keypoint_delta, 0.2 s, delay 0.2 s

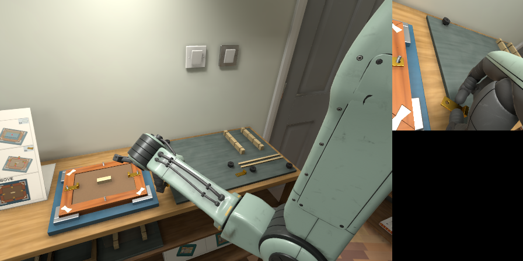R -73 540 526, 1 100 0, 33 -1 94, 3, tips 22 39 129, 25 69 131, 8 54 76, -13 52 67. Base. Camera 588, 3 52 85, 100 -5 0

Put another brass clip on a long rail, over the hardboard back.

R466495493507499502487499496t501507497i501494498m500499501r500500500 B500500500
